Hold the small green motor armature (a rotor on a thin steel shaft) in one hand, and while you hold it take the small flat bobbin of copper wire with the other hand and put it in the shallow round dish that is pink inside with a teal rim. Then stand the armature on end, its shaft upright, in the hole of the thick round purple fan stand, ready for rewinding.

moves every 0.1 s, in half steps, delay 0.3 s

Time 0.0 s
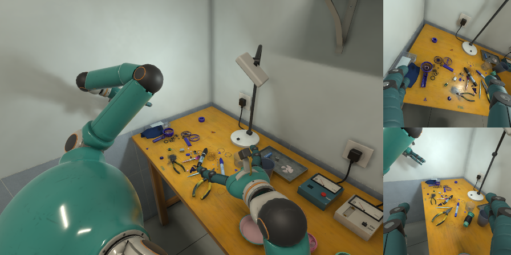C533 R515597365477526594596487527126t500425646i512574647m488574647e536654291 L434610478571561535561469427126t500575645i512426647m488426647e459562425

hold
R500496500e499494492 L500496500
R498488499e495480472 L500488500e500492500
R498478499e491466460 L498476499e500484500
R498466499e489456460 L498466499e500474500
R498456499e488446465 L500458500e500466497
R500448500501500498500e490438466 L500450500501500498500e497462493
R500446500e493434471 L500444500e497460491
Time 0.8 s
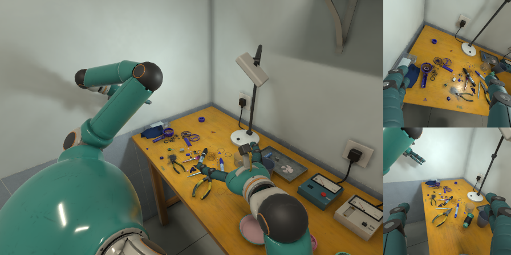C533 R515592365477527594595487527126t500425646i512574647m488574647e534647284 L434605478571561535561469427126t500575645i512426647m488426647e458559425

R498452499e493442478 L498450499e496462492
R498456499e493450483 L498458499e497464493
R500460500e492456487 L500462500e498466496
R500460500e492454487 L500460500e498464496
R500456500e492452487 L500456500e497462493
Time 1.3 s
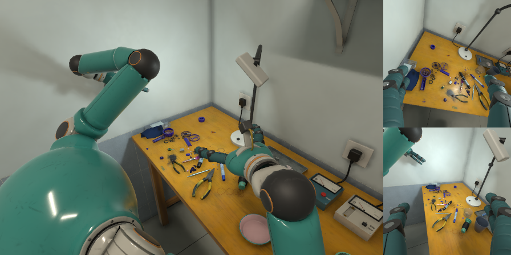C533 R514579365478526594595486527126t500425646i512574647m488574647e532631277 L433591478572560535561469427126t500575645i512426647m488426647e458549423

R500458500e491454489 L500458500e497460493
R500456500e491450489 L500454500e496458492
R498454499e491448489 L498454499e496458492
R498454499501500498500e489450488 L498456499e494458491
R498454499e489450488 L498456499501500498500e494458491
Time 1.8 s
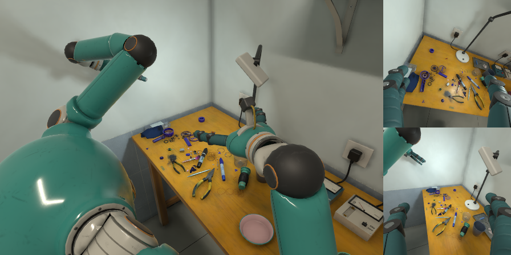C533 R514567365478526594595486527126t500425646i512574647m488574647e530617274 L433579478572560535561469427126t500575645i512426647m488426647e457538421

R500458500e488452489 L500456500e494460491
R500458500e486452488 L500460500e494462491
R500458500e485452487 L500460500e494462488
R500460500e483452486 L500460500e492462487
R500466500e480456486 L500464500e494468488
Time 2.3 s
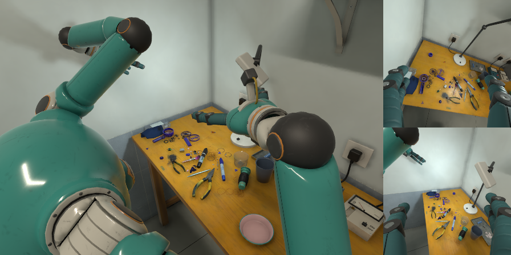C533 R514555364478526594595485527126t500425646i512574647m488574647e527604271 L433567478572559535561469427126t500575645i512426647m488426647e455527419

R502474501499500502500e476462486 L502474501499500502500e494474488
R505486503e479472488 L503486502e497486491
R505500503499500502500e488486489 L505500503499500502500e504502498
R503508502 Le508510503
hold
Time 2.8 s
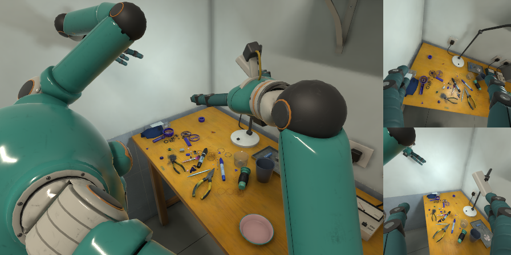C533 R514546365477526594595486527126t500425646i512574647m488574647e522593267 L434559478572560535561469427126t500575645i512426647m488426647e453519415

R498492499 L498494499500500500500
R498494499500500500500
E500501
E504514
E513542
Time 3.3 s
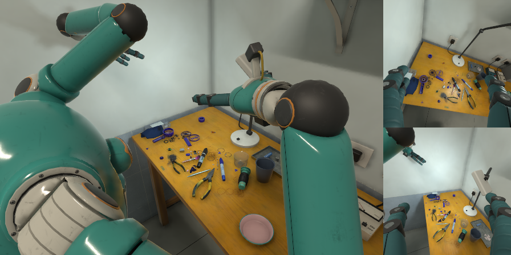C533 R515548365477526594595487527126t500425646i512574647m488574647e522593266 L434560478571561534561469427126t500575645i512426647m488426647e454520416

E523574
E530596
E531600
L500498500 E526582
hold
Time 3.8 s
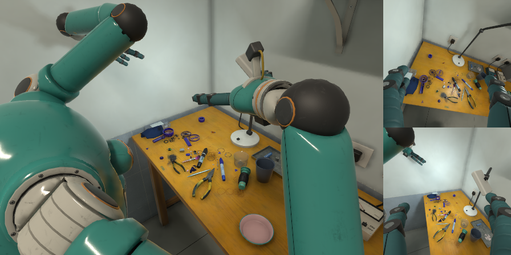C533 R515548365477526594595487527126t500425646i512574647m488574647e522592266 L434560478571561534561469427126t500575645i512426647m488426647e454520416

hold
hold
hold
hold
hold
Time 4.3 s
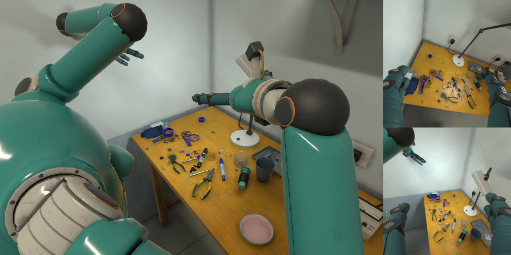C533 R515547365477526594595487527126t500425646i512574647m488574647e522592266 L434560478571561534561469427126t500575645i512426647m488426647e454520416

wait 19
R499520501493496493500t500506500i500494500m500494500 L508528500503506503500t500494500i500506500m500506500e497492494
R499544504487492485500t500512500i500488500m500488500 L518558501503512506500t500488500i500512500m500512500e491484492
R499560507484490479500 L525580503504518507500t500488500i500512500m500512500e489482500
R497570509481488476500t500510499i500490499m500490499 L528592503506520511500t500490500i500511500m500511500e486482506
R494570509480488475500t500507500i500489500m500489500 L533596501506522511500t500493500i500511500m500511500e497498514
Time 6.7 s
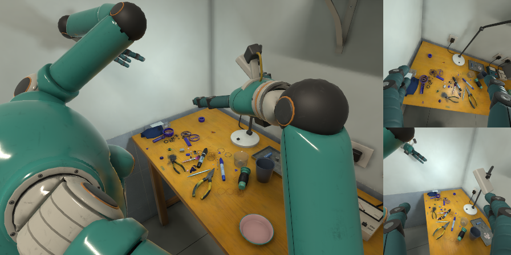C533 R515552365476532592594483530120t500431646i512568647m488568647e521592266 L436566478572562532559471424120t500569646i512432647m488432647e453518415

R496574507477488475500t500506500i500489500m500489500 L534598500506522511500t500495500i500511500m500511500e514532528
R497576509477486475500t500505500i500488500m500488500 L533602501506522511500t500495500i500511500m500511500
R497574509480486475500t500506499i500489498m500489498 L534600503507522513500t500494499i500511498m500511498
R496570510479488473500t500507500i500488494m500488494 L534596503509522511500t500493499i500511494m500511494
R494576509479488473500t500508500i500488488m500488488 L533600501507524510500t500492499i500512489m500512489
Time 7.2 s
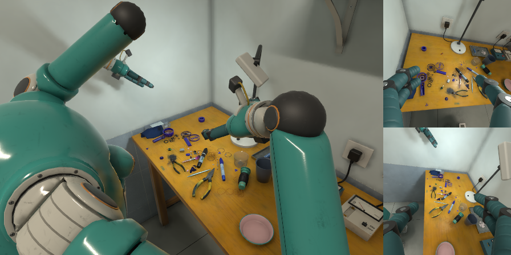C533 R514573367476554580584470545091t500443646i512551647m488551647e522593267 L445593478571568520544480412091t500557646i512449647m488449647e455524421

R494574509479486473500t500509499i500487486m500487486 L533600501506524511500t500491499i500513486m500513486e527584510
R496576510479486476500t500509495i500489489m500489489 L534600500506522511500t500491496i500511489m500511489e525586500
R497574509480488475500t500509492i500489495m500489495 L534596500506520508500t500491493i500511494m500511494
R494576509479488473500t500509489i500490498m500490498 L531594500506520508500t500490489i500510498m500510498
R494572509479488473500t500512488i500494500m500494500 L528584500506520508500t500488487i500506499m500506499
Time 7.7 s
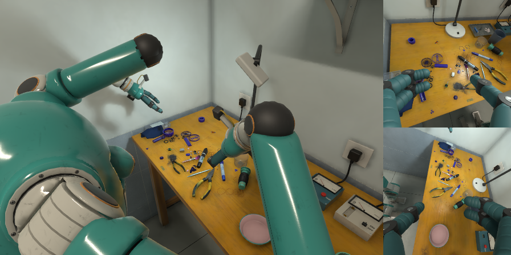C533 R513593370482574565569462562059t500455644i512531632m488531632e523591269 L454619479567574510525490404060t500545644i512469633m488469633e462545424

R494574509480488475500t500511492i500495500m500495500 L528580500504518510500t500490491i500505500m500505500e511582483
R494572509480488475500t500508495i500497500m500497500 L525574500506516508500t500492495e510586479
R494568509481488476500t500506499 L524568498504516507500t500494499i500502500m500502500e504584476
R496564507481488479500t500505500 L521562501504514507500t500494500
R496558507483490480500t500504500 L520556500506512506500
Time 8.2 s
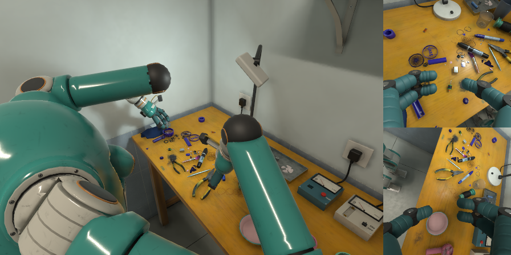C533 R512614372495588548551461577033t500471630i512521631m488521631e526593276 L462643478562579502508496400034t500529629i512478631m488478631e465566422

R496556507484492482500t500505499i500498499m500498499 L517552500504510504500t500495499i500502499m500502499e497546489
R496550507487492482500t500503500i500499500m500499500 L514544500503510506500t500498500i500501500m500501500e496552487
R496546507487492485500t500502499i500498499m500498499 L513538498501510504500t500499499i500502499m500502499e494542489
R496542504487492485500t500504498i500496498m500496498 L511530500503508503500t500500501i500499500m500499500e496524496
R497538503489494486500t500501500i500501500m500501500 L507518501i500499500m500499500
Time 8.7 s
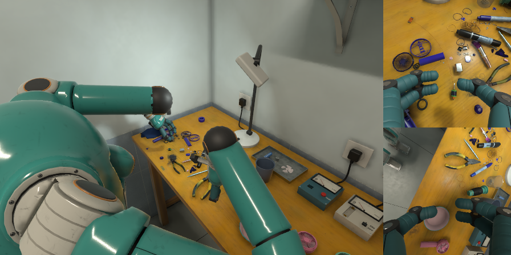C533 R511630373508594534537465586025t500478629i512519630m488519630e527598285 L467658478557582498496500400026t500522629i512480630m488480630e465581418

R497536503491494489500 L501508499
R499528504493496490500
R497524503494496492500
hold
R500504500
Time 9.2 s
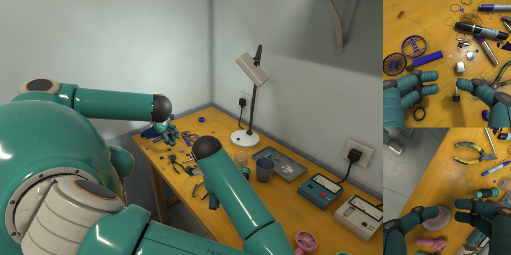C533 R510640374518595525527470591023t500479629i512520630m488520630e526601291 L469662478556583497493501400026t500522630i512479630m488479630e464585417

R500500500
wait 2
Le493532485
Le486564469
Le480578466
L501502499e476576471
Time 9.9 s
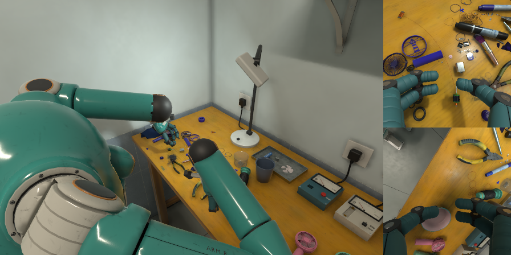C533 R510642374519595525526471592023t500479629i512520630m488520630e526602292 L468662478556583497493501400026t500522630i512479630m488479630e464587416

L503500497e471572475
L503500497499500499500e467570479
L500502497e462568485
Le459564488
Le456562491
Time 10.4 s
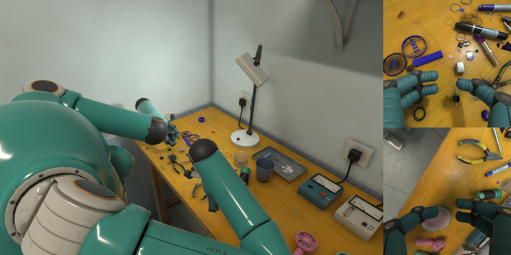C533 R510642374519595525526471592023t500479629i512520630m488520630e526602292 L468662479556583497493501400026t500522630i512479630m488479630e457607409

L500502497e453562493
Le450558496
Le448554502
L500502500e443552506
Le441550509
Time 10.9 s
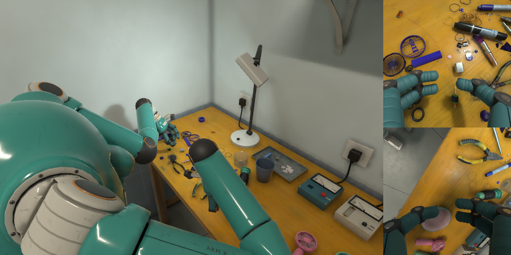C533 R510642374519595525526471592023t500479629i512520630m488520630e526602292 L468662478556583497493501400026t500522630i512479630m488479630e445624406

L499502499e439546513
L499500499500502500500e438542518
Le434540522
L500502500499500499500e431536525
Le428532528
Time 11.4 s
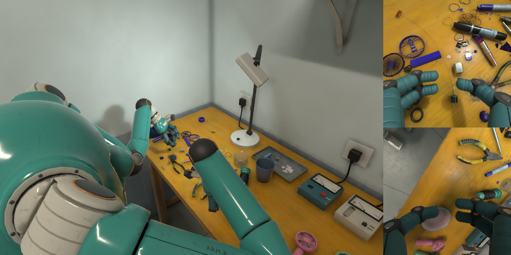C533 R510642374519595525526471592023t500479629i512520630m488520630e526602292 L468662478556583497493501400026t500522630i512479630m488479630e429637409

Le428528530
L497502500e427522535
L497502500500500500500e423518539
R500500500499500499500 L499500499e430510540
R500500500 Le458504523
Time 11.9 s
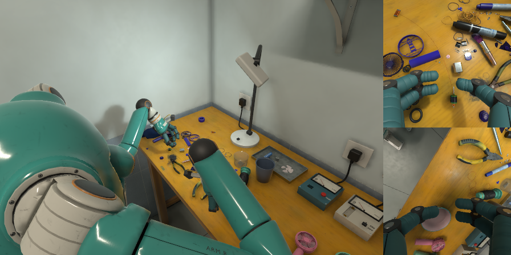C533 R510642374519595525526471592023t500479629i512520630m488520630e526602292 L469662478556583497493501400026t500522630i512479630m488479630e410645417

L500500500
hold
hold
hold
L496500499500500508500
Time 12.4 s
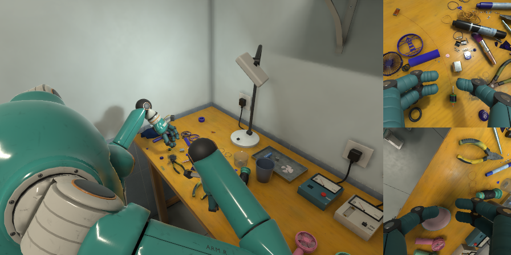C533 R510642374520595524526471592023t500479629i512520630m488520630e526602293 L468662478556583497493501400026t500522630i512479630m488479630e400646422

L491498494502500521500
L489498492502500530500
L486498492502500533500
L486500492502500530500
L487498493502500530500
L489498494502500527500e482486550
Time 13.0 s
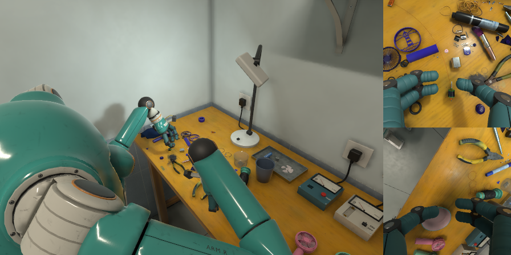C533 R510642374520595524526471592023t500479629i512520630m488520630e526602293 L466662477542591497493500400026t500522630i512479630m488479630e402644426

L489500494500500525500e454476578
L486504494502498524500e451468581
L489502494502498521500e465464570
L491502494499500518500e478466560
L493500496499500516500e486468551
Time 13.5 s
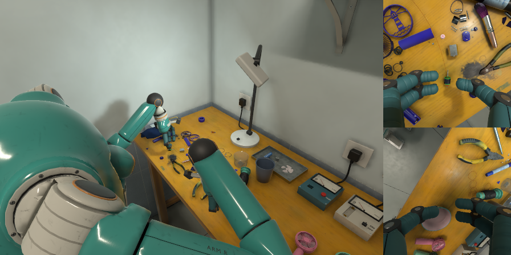C533 R510642374520595524526471592023t500479629i512520630m488520630e526602293 L463662475517598499493500400026t500522630i512479630m488479630e396639440

L493500496500500514500e492472540
L494500497500500511500e495478528
R500500500 L496500499
hold
hold
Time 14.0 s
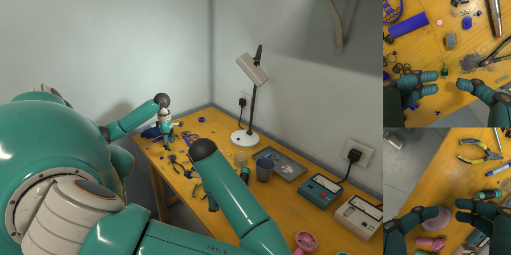C533 R510642374520595524526471592023t500479629i512520630m488520630e526602293 L460662474502600500494500400026t500522630i512479630m488479630e393631453

hold
L503518503500502500500e494492509
L506534506e489486517
L504536507500502500500e487484519
L503530506e489486517
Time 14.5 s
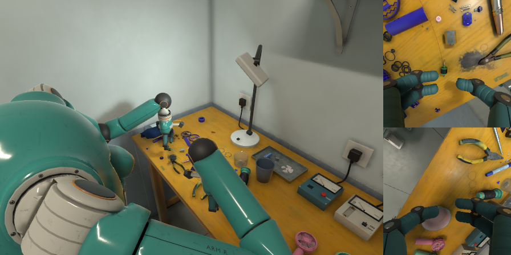C533 R510642374520595524526471592023t500479629i512520630m488520630e526602293 L460664474500600500494500400026t500522630i512479630m488479630e392630454

L501524504e490490513
L499520501500500500500e493494507
L500512500e496496504
hold
hold
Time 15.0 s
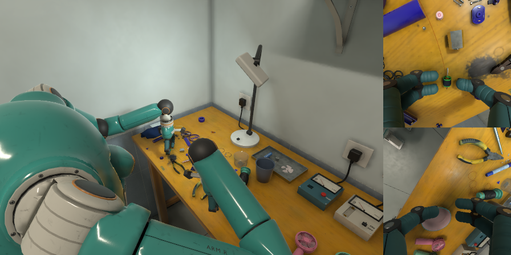C533 R510642374520595524526471592023t500479629i512520630m488520630e526602293 L461671475500600500493500400026t500522630i512479630m488479630e389627458

hold
Lt500496500i500503501m500504501
Lt500495500i500504501
Lm500505500
Lt500497500i500504500m500505500
Lt500497500i500504500m500505500
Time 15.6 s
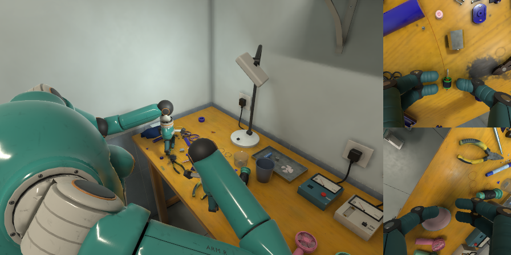C533 R510642374520595524526471592023t500479629i512520630m488520630e526602293 L461671475500600500493500400023t500521629i512480630m488480630e389627458

Li500504500m500505500
Lt500497500i500504501m500504500
L499504499t500497500i500504501m500504500
Lt500497501i500504501m500504501
Lt500501501i500504501m500500501
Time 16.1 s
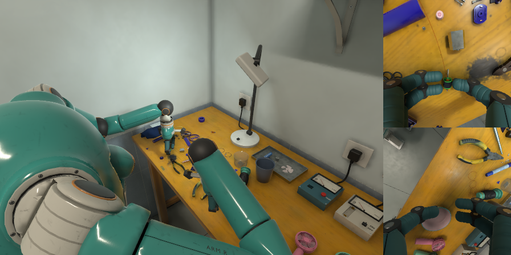C533 R510642374520595524526471592023t500479629i512520630m488520630e526602293 L461671475500600500493500400012t500516629i512486630m488487630e389627458

Lt500500499i500499500
Lt500498498i500500499m500501498
Lt500496498i500501499m500503498
hold
Li500502500
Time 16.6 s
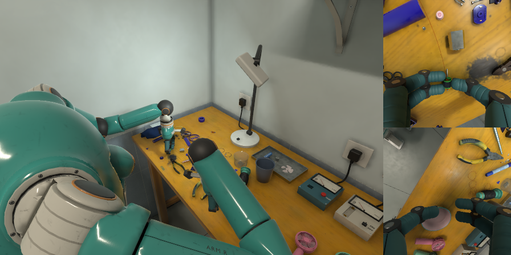C533 R510642374520595524526471592023t500479629i512520630m488520630e526602293 L461671475500600500493500400008t500515629i512489630m488489631e389627458

hold
hold
L499496499t500496498i500503499m500504499
L499490499t500495498i500504499m500505499e497490511
L499484501m500505498e496482516
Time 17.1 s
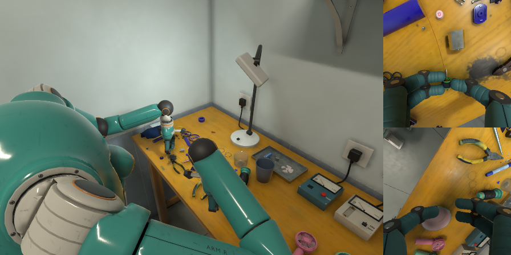C533 R510642374520595524526471592023t500479629i512520630m488520630e526602293 L461671475500600500493500400006t500513629i512489629m488490630e389627458

L501480501t500494498i500504499m500506498e497480517
L513470507504500496500t500494497m500506497e497470525
L523462514507498490500e499470527
L536442524511498483500i500504498m500506497
L547430529513500479500
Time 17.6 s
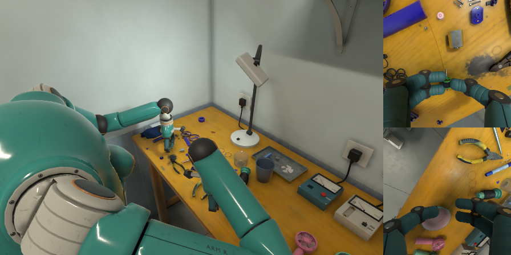C533 R510642374520595524526471592023t500479629i512520630m488520630e526602293 L461668475500600500493500400005t500512629i512491630m488490630e388622462

L551422533517500477500
L553418535518500476500
L554418533515500476500
L555418535515500476500
L558422535517500474500t500494497i500504499
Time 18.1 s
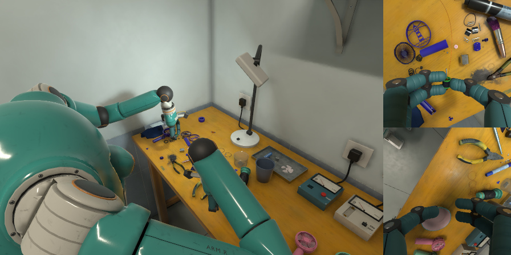C533 R510642374520595524526471592023t500479629i512520630m488520630e526602293 L473650483518598513495514401004t500512629i512490630m488492630e392615467

L563426539518500476500
L570436543515500479500
L575446546514500480500
L575450546514500480500
L575452546514502480500
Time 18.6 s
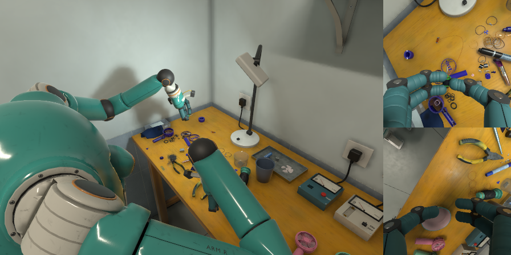C533 R510642374520595524526471592023t500479629i512520630m488520630e526602293 L489628493539588527499530404002t500512629i512492630m488492630e401609470

L571456545513500481500
L567458540511500483500
L554452533511500486500
L541446526508500489500
L524440515
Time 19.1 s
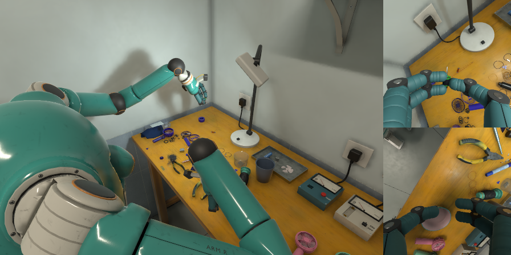C533 R510642374520595524526471592023t500479629i512520630m488520630e526602293 L509614505553577536505540408002t500512629i512492630m488492630e414602469

L510438507503500497500
L503442503
L501448501
L500454500
L500464500
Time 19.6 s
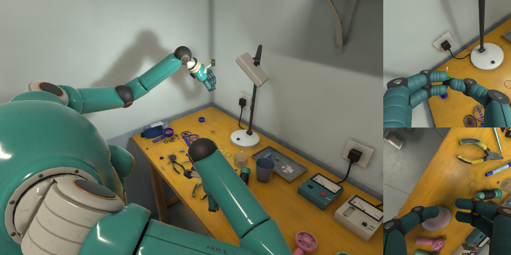C533 R510642374520595524526471592023t500479629i512520630m488520630e526602293 L517598510558571540508544411002t500512629i512492630m488492630e420594470

L500480500
hold
hold
L500500500
hold
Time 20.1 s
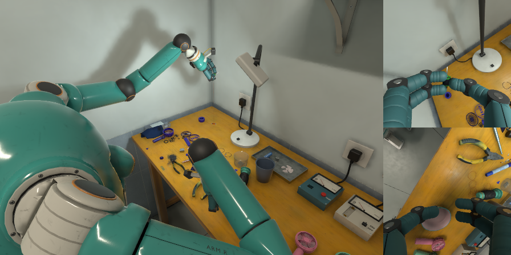C533 R510642374520595524526471592023t500479629i512520630m488520630e526602293 L517589510558571540508544411002t500512629i512492630m488492630e422589471

hold
hold
hold
hold
hold
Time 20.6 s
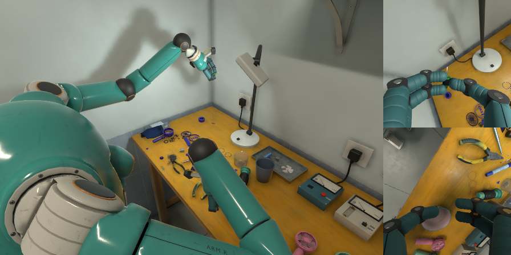C533 R510642374520595524526471592023t500479629i512520630m488520630e526602293 L517589510558571540508544411002t500512629i512492630m488492630e422589471

hold
hold
Lt500494495m500504498
hold
hold
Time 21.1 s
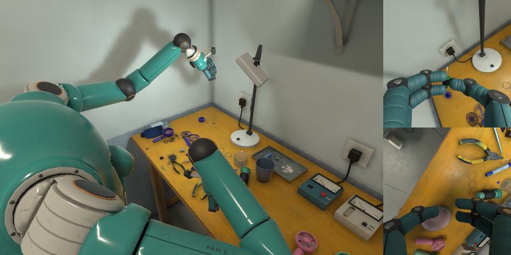C533 R510642374520595524526471592023t500479629i512520630m488520630e526602293 L517589510558571540508544411002t500512629i512492630m488492630e422589471

hold
hold
hold
hold
hold
